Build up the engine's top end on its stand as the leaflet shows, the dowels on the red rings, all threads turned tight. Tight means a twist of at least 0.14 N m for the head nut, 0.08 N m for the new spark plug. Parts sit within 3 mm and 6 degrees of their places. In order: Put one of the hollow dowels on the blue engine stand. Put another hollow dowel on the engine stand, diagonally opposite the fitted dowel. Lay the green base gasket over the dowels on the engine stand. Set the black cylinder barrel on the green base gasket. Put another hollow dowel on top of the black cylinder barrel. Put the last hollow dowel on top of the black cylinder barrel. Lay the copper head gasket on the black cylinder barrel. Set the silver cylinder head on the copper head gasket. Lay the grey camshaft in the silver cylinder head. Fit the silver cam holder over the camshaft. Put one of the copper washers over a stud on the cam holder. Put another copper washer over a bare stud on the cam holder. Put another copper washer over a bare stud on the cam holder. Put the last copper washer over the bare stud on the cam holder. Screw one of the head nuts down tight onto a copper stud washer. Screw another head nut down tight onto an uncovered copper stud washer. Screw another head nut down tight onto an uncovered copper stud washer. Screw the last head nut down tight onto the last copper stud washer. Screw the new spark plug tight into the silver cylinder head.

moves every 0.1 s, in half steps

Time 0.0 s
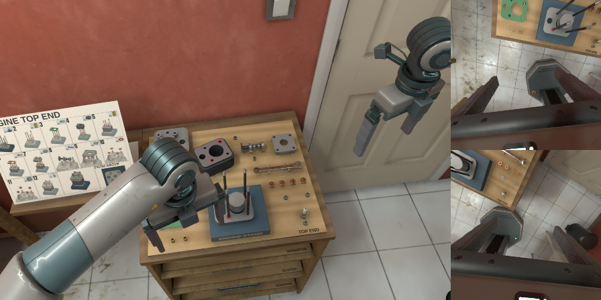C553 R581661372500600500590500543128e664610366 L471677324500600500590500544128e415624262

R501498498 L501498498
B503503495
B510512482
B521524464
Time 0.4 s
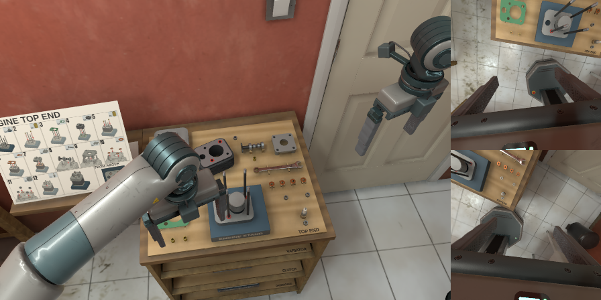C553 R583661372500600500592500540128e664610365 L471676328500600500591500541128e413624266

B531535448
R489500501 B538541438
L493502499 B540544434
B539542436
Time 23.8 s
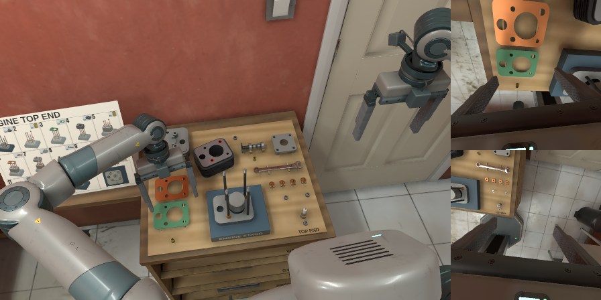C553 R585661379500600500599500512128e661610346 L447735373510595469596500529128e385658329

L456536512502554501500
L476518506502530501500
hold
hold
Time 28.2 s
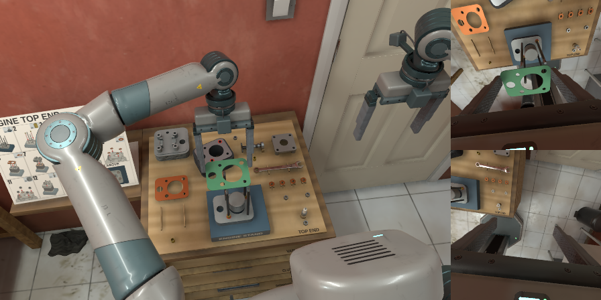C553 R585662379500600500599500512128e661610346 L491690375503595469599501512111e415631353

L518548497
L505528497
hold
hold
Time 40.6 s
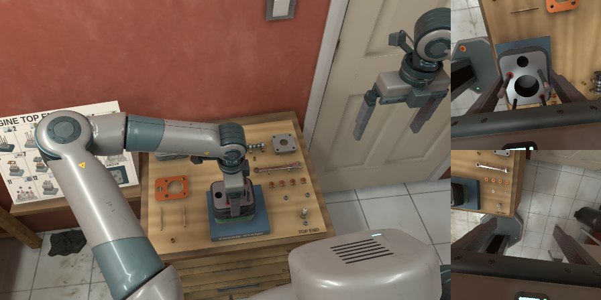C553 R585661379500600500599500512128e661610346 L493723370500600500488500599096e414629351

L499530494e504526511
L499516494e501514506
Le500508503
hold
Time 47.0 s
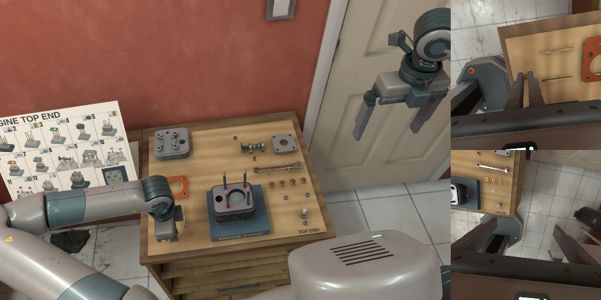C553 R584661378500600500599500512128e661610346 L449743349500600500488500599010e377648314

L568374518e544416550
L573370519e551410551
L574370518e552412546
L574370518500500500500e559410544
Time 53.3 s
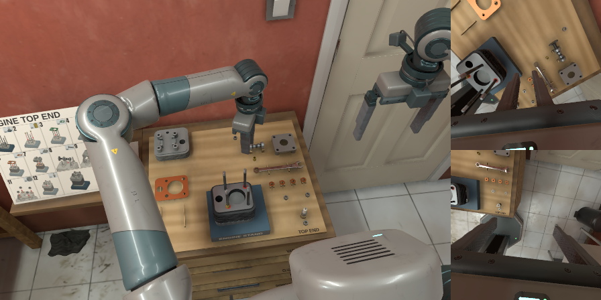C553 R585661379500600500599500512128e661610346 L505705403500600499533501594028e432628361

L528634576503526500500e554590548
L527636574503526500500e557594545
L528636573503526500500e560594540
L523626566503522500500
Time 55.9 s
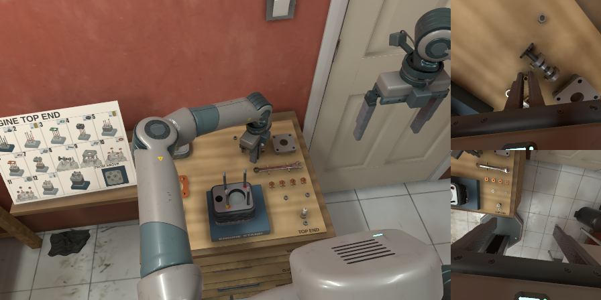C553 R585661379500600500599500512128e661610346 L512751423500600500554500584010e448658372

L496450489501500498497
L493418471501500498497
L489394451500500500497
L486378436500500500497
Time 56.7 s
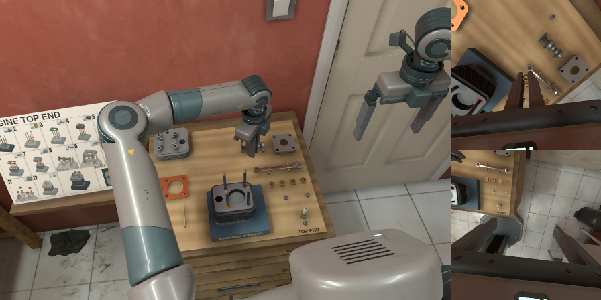C553 R585661378500600500599500512128e661610346 L509720408500600501554499584010e437638366

L481372419499502502497
L480374415500500500497
L478380408498500499497
L475398396497500500497e454434452
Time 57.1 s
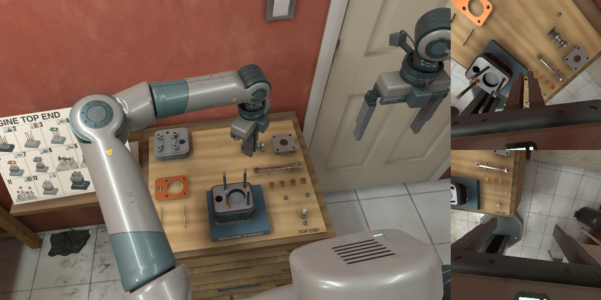C553 R585661378500600500599500512128e661610346 L506701395500600501554499584010e430626359

L473422389497500500497e453444450
L475460399497500500497e460464461
L480490418497500500497
L487506447497500500497
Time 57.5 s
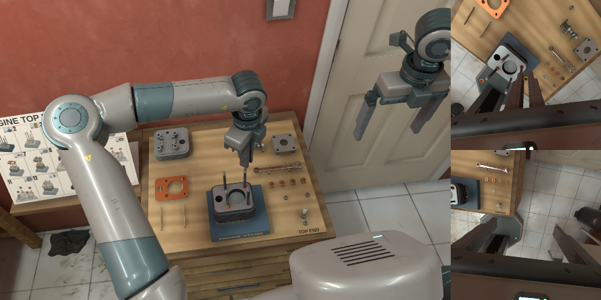C553 R585661378500600500599500512128e661610346 L503694380500600501554499584010e423619353

L492508472499500502497
L495504488500500500497
L498500493500500500497
L498498496498500499497
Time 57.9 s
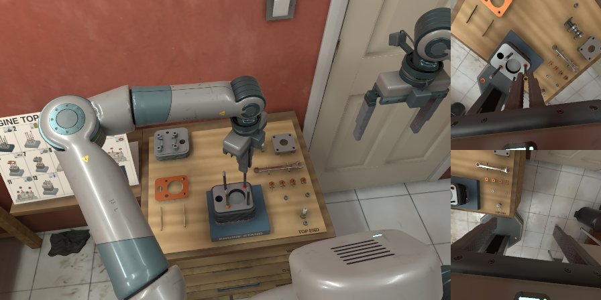C553 R585662379500600500599500512128e661610346 L502695378500600500554500584010e422619352

L500498497498500499497
L498498499500500500497
L498498499500500500497
L500500497500500500497
L500504497500500500497
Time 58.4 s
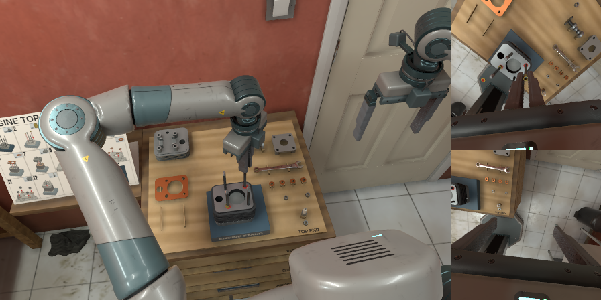C553 R585661379500600500599500512128e661610346 L502695378500600500554500584010e422619352

L500508497500500500497
L498514499500500500497
L498530499500500500497
L498546496500500500497
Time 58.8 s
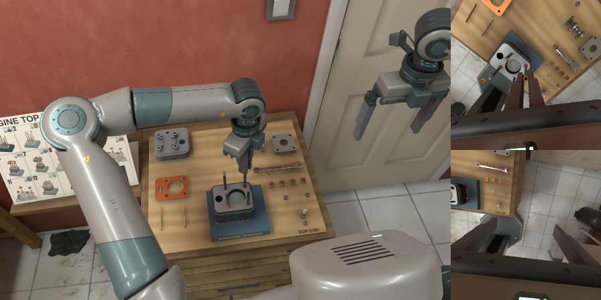C553 R585661378500600500599500512128e661610346 L502698378500600500554500584010e422620352

L500572497
L498588499e505546522
L500594497
L500592497
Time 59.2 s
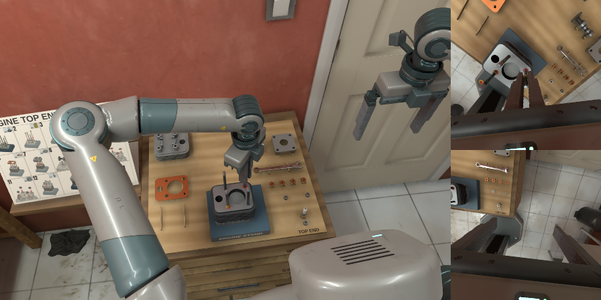C553 R585661379500600500599500512128e661610346 L502711378500600500554500584010e422626355

L500576497
L500554497
L500532497
L500514497500500500497
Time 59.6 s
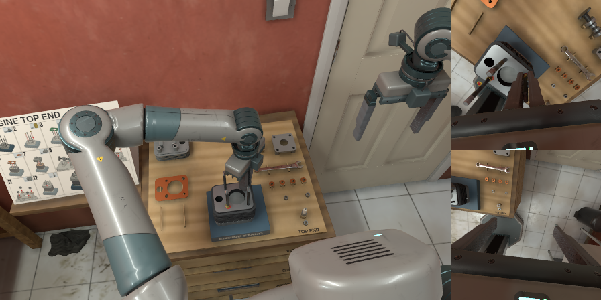C553 R585661379500600500599500512128e661610346 L502720378500600500554500584010e422632358

L500504497500500500497
L500500497500500500497
L498498499500500500497
L498498499500500500497
L498498499500500500497
L500498497500500500497
L500498497501500498497
L500498497501500498497
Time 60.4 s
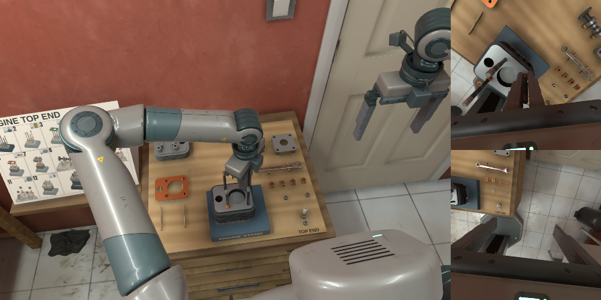C553 R585661379500600500599500512128e661610346 L502720378500600500554500584010e422633358

hold
hold
L500498497500500500514
hold
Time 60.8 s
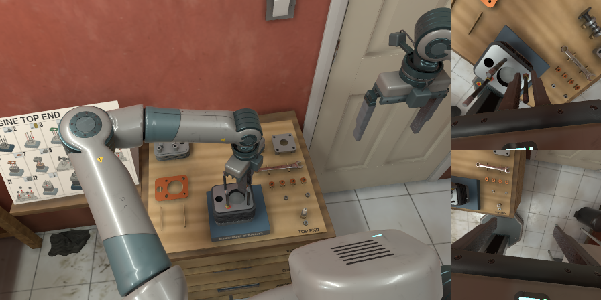C553 R585661379500600500599500512128e661610346 L502720378500600500554500584022e422633358

hold
L498500499
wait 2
L498486499
L498466499
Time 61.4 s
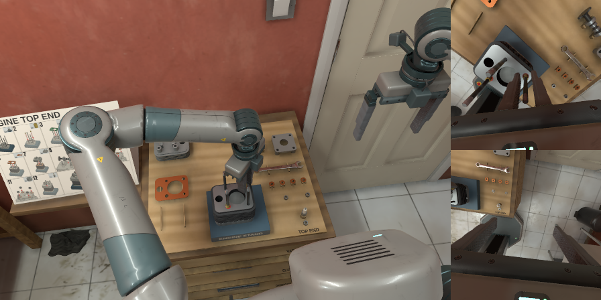C553 R585661379500600500599500512128e661610346 L502720378500600500554500584024e422633358

L498434499
L498402499e500444479
L490378499500498500540e494432469
L476368504500492500540e486430460
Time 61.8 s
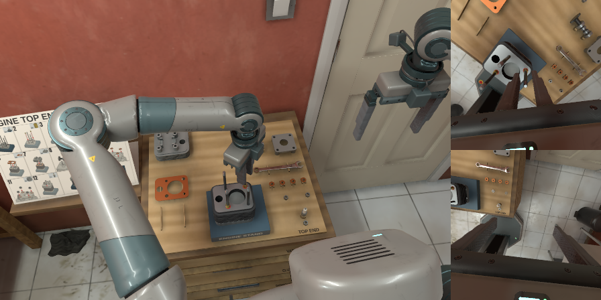C553 R585661379500600500599500512128e661610346 L502705378500600500554500584042e422626355

L450384510500484500540
L416418519500472500540
L390462525500466500537
L375502531500460500500
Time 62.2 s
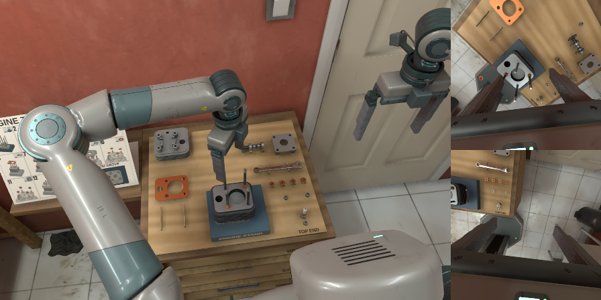C553 R585661378500600500599500512128e661610346 L490693382500600500542500591104e414620347

L371534533500458500500e419536453
L374556533499458502500e427540457
L375568531500460503500
L381574531502462501500
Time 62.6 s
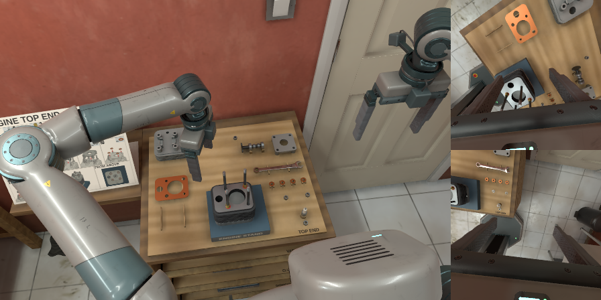C553 R585661378500600500599500512128e661610346 L471701387500600499521500598104e402625340

L381576531502462501500
L382580529500462500500
L385584529502462501500
L394594526502466501500e461556475
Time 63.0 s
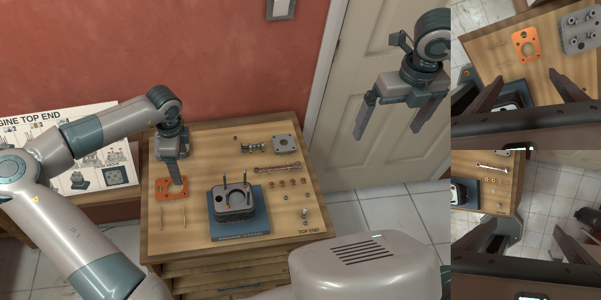C553 R585661378500600500599500512128e661610346 L453714392501600500501500600104e393634334

L411604522502472501500e470554483
L432616516502478501500
L454616511502484501500
L475602505
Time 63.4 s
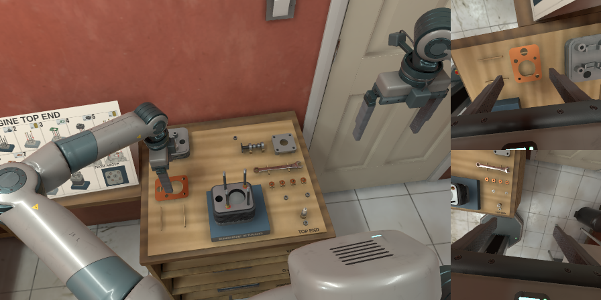C553 R585661378500600500599500512128e661610346 L443729394500600500490500599104e388643331

L489576501
L496544499
L500520497500500500500
hold
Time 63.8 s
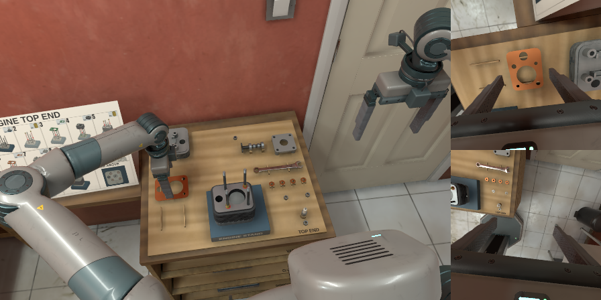C553 R585661378500600500599500512128e661610346 L441739395500600500488500599104e388648332

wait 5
L501496498
hold
hold
L501512498
L501526498
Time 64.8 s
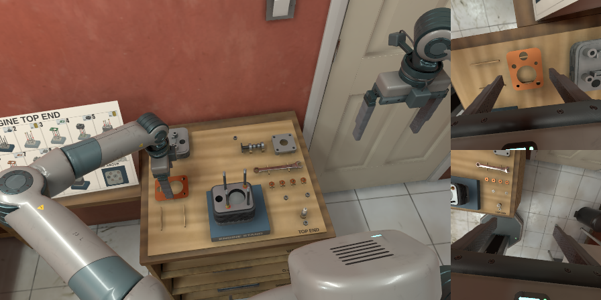C553 R585661378500600500599500512128e661610346 L441739395500600500488500599104e388648332

L501544498
L501552498
L501548498e508520515
L501536498
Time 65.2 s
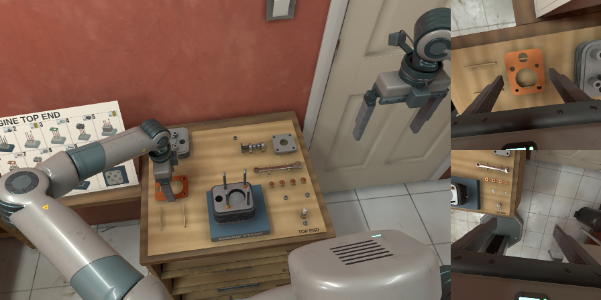C553 R585661378500600500599500512128e661610346 L441745395500600500488500599104e389652334

L501520498
hold
L500502497502498501500
L500500497502498501479
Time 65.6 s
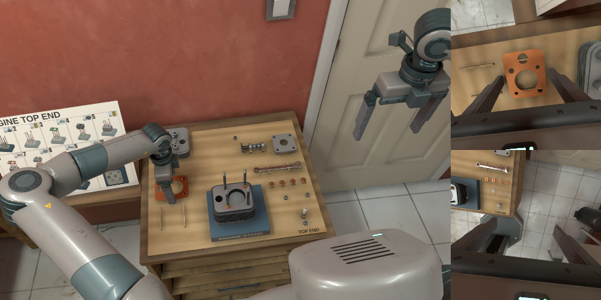C553 R585661378500600500599500512128e662610346 L442749395500600500488500599104e389652334

hold
hold
hold
L501494498
L503474497500500500494
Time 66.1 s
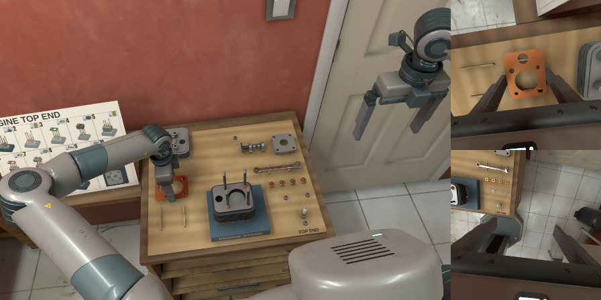C553 R585661378500600500599500512128e662610346 L441749395500600500487500599087e389652334

L509448495
L523412488
L541386479
L554370472e511432496
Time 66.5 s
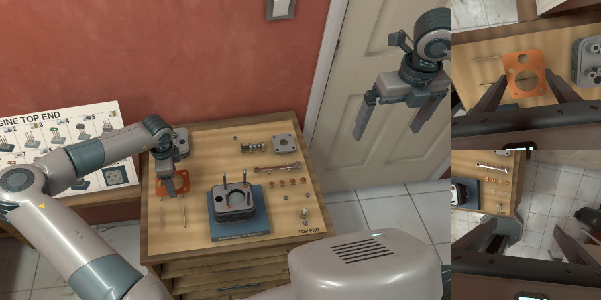C553 R584661378500600500599500512128e662610346 L445737393500600501487499599087e389648333

L562362466e517426498
L565360466e523422501
L565360466
L566360464
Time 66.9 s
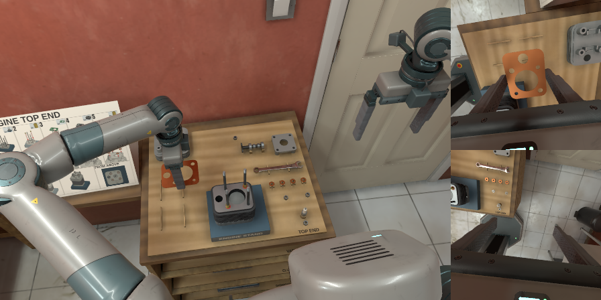C553 R585661378500600500599500512128e661610346 L455715388500600501487499599087e391636333

L570364462
L580372457e539426509
L591384451e548424514
L606406445e557428522
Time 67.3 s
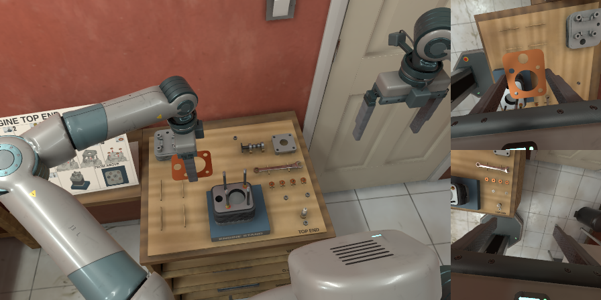C553 R585661378500600500599500512128e661610346 L467696382499600501487499599087e397624333

L619430438e570434532
L628460435e576446540
L628486435e579456545
L602516447
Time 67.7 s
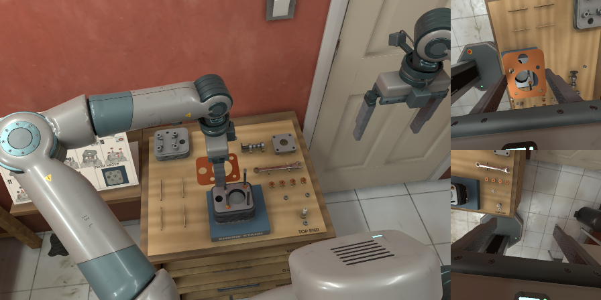C553 R585661378500600500599500512128e661610346 L487690373499600501487499599087e408615339

L569538461
L536540478
hold
hold
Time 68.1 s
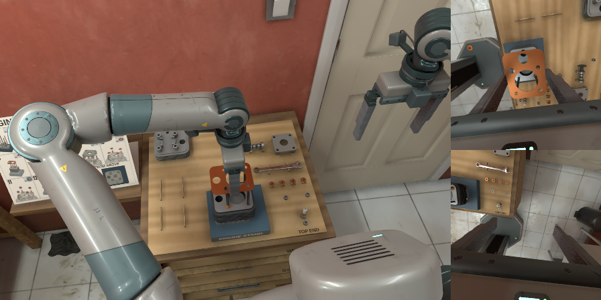C553 R585661379500600500599500512128e661610346 L493695370499600500487500599087e414614344

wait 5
L497498497
hold
L497500497
hold
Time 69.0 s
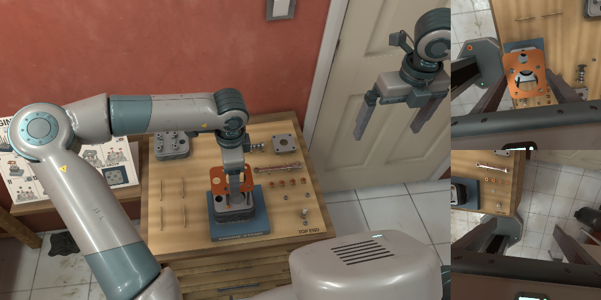C553 R585661378500600500599500512128e661610346 L493696370500600500487500599087e414615344

hold
L500502497
L500504497
L498508496
L498516496
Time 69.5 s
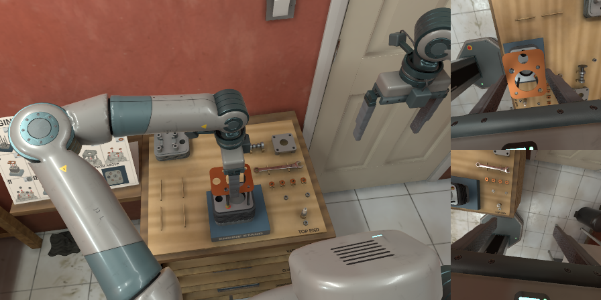C553 R585661378500600500599500512128e661610346 L493696370500600500487500599087e414615344

L500534497500500497500
L500556497
L498582499e501542524
L498598499500500500500
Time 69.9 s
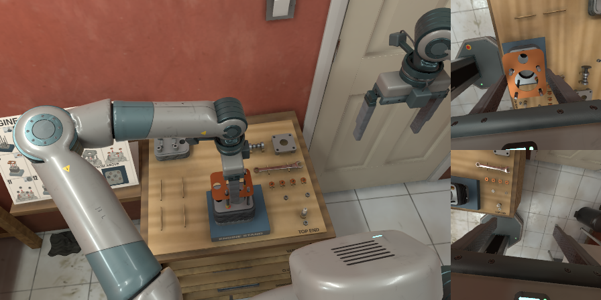C553 R585661378500600500599500512128e661610346 L493704370501600500487500599087e413619346

L498594499
L498580496
L498560496
L498544496
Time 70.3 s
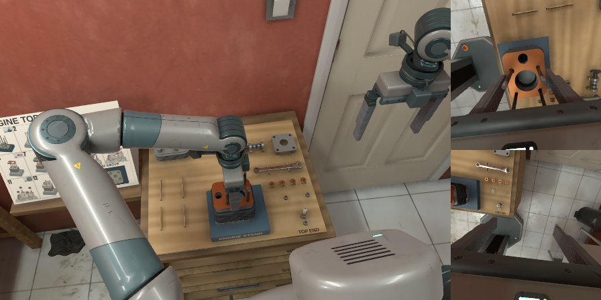C553 R585661379500600500599500512128e661610346 L493717370500600500487500599087e414626350

L498528496
hold
L497516497
hold
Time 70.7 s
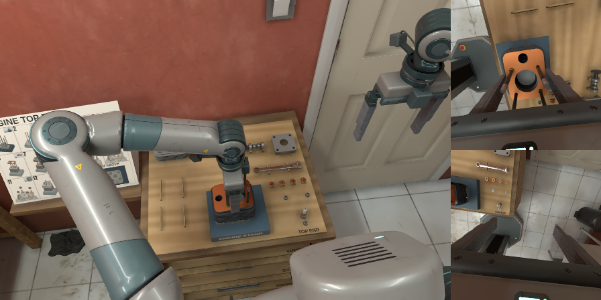C553 R585661378500600500599500512128e661610346 L493719370501600501487499599087e413627350

hold
hold
L497504497
L497494497
L497498497
